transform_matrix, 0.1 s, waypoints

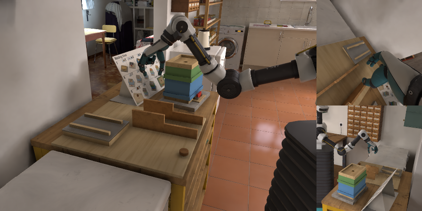R 598 -411 274, 1 -3 -100, 100 -3 1, 46, tips 15 16 125, 24 78 125, 6 78 125, -10 40 67, -21 39 60. Base. Camera 661 567 572, -8 -90 -42, -100 9 1
matrix: 0.030 1.000 0.009 0.598 0.999 -0.030 -0.031 -0.411 -0.031 0.010 -0.999 0.274; gripper: 0.046; thumb: 0.015 0.016 0.125; index: 0.024 0.078 0.125; middle: 0.006 0.078 0.125; ring: -0.010 0.040 0.067; little: -0.021 0.039 0.060
base: 0.000 0.000 0.000

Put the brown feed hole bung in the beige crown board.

matrix: -0.066 0.998 0.002 0.584 0.997 0.066 -0.031 -0.372 -0.031 0.000 -1.000 0.240; index: 0.023 0.077 0.126; middle: 0.006 0.077 0.124; ring: -0.010 0.040 0.066
